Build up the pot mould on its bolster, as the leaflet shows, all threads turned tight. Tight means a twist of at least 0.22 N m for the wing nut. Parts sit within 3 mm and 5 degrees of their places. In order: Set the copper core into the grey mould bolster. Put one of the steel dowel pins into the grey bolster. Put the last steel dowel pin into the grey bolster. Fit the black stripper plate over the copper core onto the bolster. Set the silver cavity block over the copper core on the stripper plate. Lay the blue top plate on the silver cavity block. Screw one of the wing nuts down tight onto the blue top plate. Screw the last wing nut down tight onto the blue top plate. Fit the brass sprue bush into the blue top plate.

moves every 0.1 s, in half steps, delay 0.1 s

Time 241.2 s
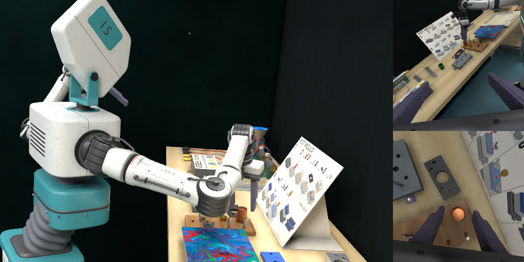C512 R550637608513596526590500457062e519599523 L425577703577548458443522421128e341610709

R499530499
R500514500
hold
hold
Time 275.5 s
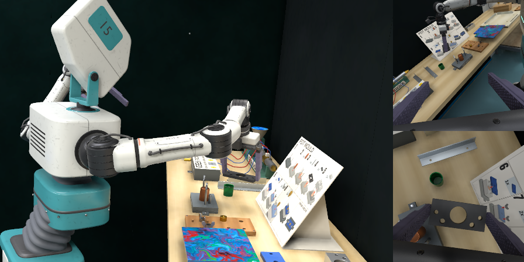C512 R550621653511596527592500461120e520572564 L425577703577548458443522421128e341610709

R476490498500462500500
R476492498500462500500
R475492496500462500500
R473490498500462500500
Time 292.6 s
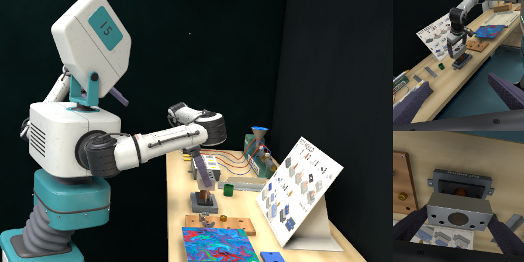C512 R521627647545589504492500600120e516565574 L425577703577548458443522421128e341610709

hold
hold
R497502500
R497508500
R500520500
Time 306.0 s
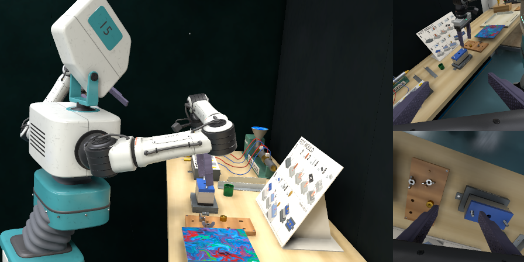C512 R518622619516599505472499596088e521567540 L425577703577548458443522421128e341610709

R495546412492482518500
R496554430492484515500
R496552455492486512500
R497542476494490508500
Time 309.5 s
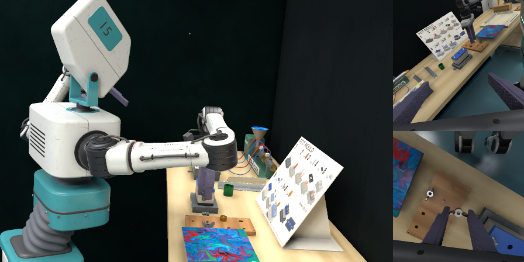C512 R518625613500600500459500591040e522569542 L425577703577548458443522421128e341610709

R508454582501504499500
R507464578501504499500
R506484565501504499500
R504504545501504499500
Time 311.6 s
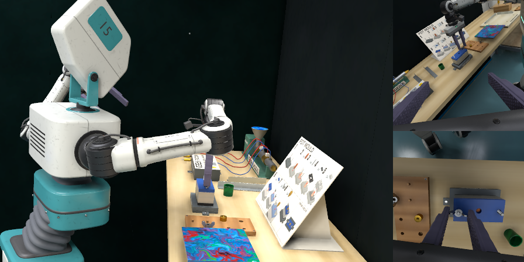C512 R520626635500600500524500597040e520567560 L425577703577548458443522421128e341610709

R500502500500604500500
R500502500500604500500
R500502500500598500500
R500502500500562500500
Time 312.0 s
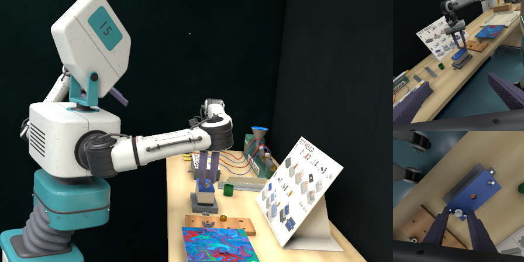C512 R520626635500600500585500552040e520565560 L425577703577548458443522421128e341610709

hold
hold
hold
R500502500500500500510
hold
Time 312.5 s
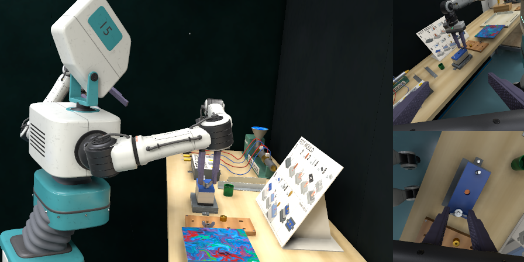C512 R520626635500600500593500536040e520565560 L425577703577548458443522421128e341610709

hold
hold
R497498508
R489496521
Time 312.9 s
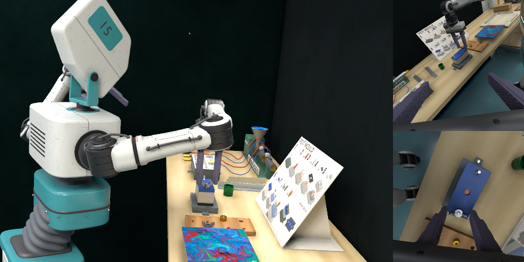C512 R519626636500600500593500536050e520565561 L425577703577548458443522421128e341610709

R479496522
R471498513
R482500492
R508500468
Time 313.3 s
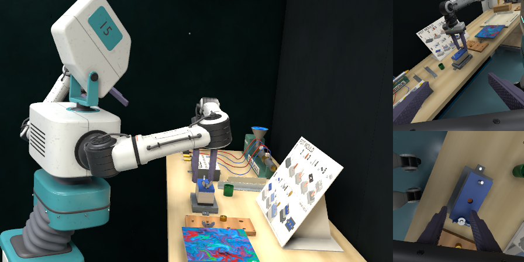C512 R515626638500600500593500536050e519565563 L425577703577548458443522421128e341610709

R519500453
R512500448
R496500457
R483500470e501492472
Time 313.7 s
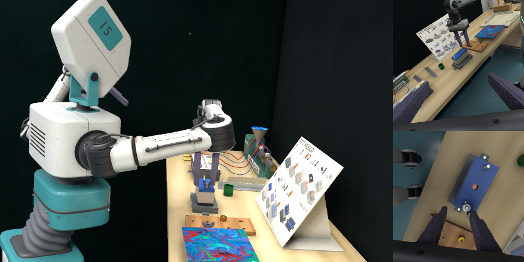C512 R517625628500600501593500536050e521565553 L425577703577548458443522421128e341610709

R471500483
R463500499
R464500517
R469500531
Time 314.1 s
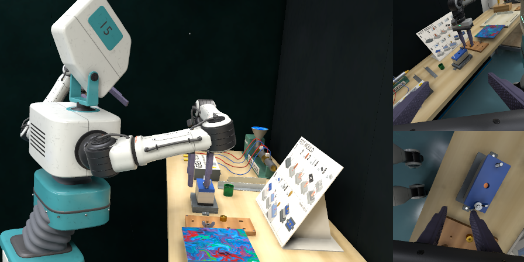C512 R510626628500600500593500536050e520564553 L425577703577548458443522421128e341610709

R480500540
R491500546
R507500543
R520502531
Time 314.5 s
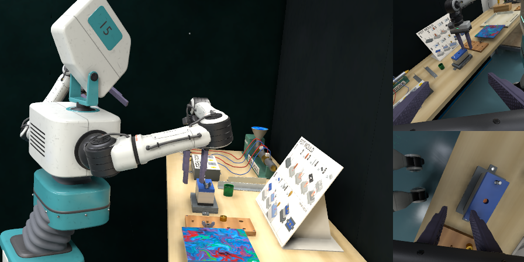C512 R508626636500600500593500536050e519563562 L425577703577548458443522421128e341610709

R531502515
R535500500
R536500483
R534500469
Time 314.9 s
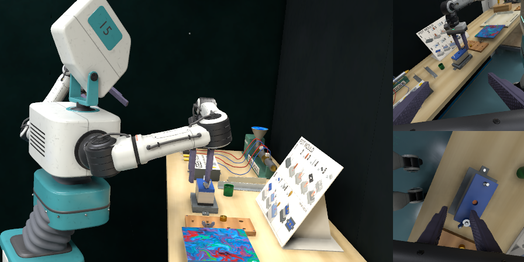C512 R515626637500600500593500536049e519564562 L424577703577548458443522421128e341610709

R523502460
R509502454
R493500457
R480500469
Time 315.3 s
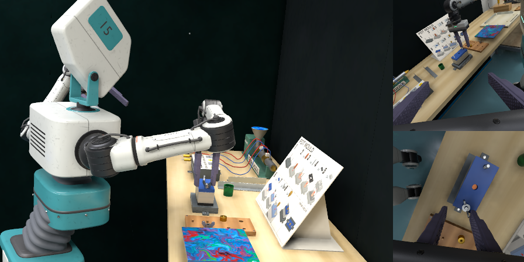C512 R517626628500600500593500536050e521565553 L425577703577548458443522421128e341610709

R471500483
R463500499
R463500516
R468500533
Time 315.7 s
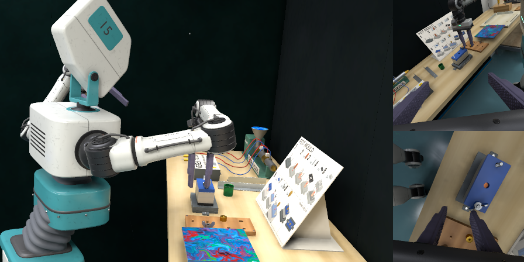C512 R510626628500600500593500536050e521564553 L425577703577548458443522421128e341610709

R480500543e491490544
R491500546
R507500540
R520502531
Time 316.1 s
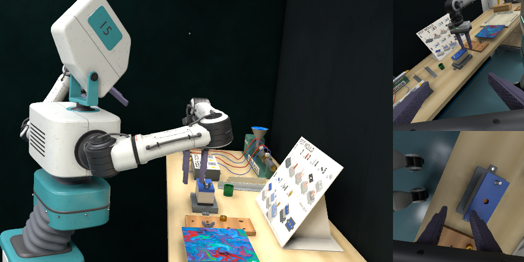C512 R508626636500600499593500536050e519563562 L424577703577548458443522421128e341610709

R529500517
R537500501
R537500484
R532502467
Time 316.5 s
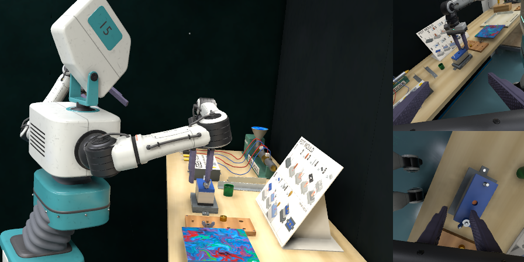C512 R515626636500600500593500536050e519564562 L425577703577548458443522421128e341610709

R521502458
R509502454
R493500457
R479500468
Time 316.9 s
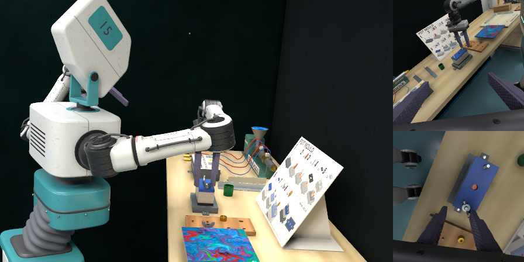C512 R517626628500600500593500536050e521565553 L425577703577548458443522421128e341610709

R469500485
R465500500
R464500517
R469500531
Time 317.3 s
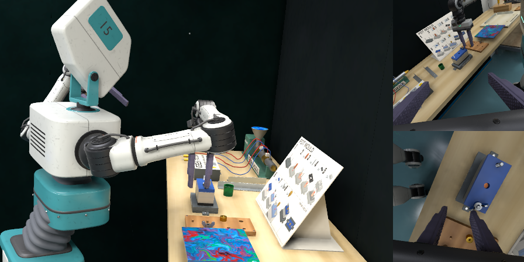C512 R510626628500600500593500536050e521564554 L425577703577548458443522421128e341610709

R480500540
R491500546
R507500543
R520500531
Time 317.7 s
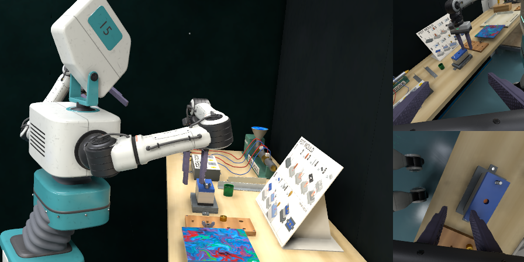C512 R508626636500600500593500536050e519564562 L425577703577548458443522421128e341610709

R531500515
R535500500
R536502483
R531502469
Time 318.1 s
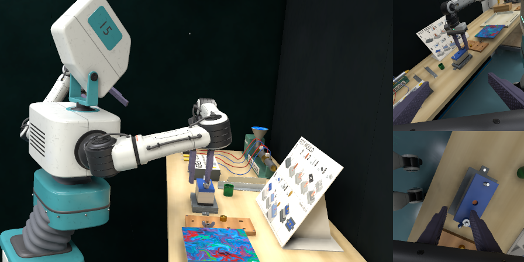C512 R515626637500600500593500536049e519565562 L424577703577548458443522421128e341610709

R523500460e506496459
R510500452e505492455
R493500457
R480500469
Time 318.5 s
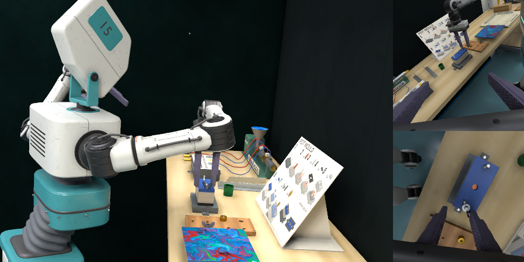C512 R517626628500600500593500536050e521564553 L425577703577548458443522421128e341610709

R472500485
R465500503
R471500510
R484500509
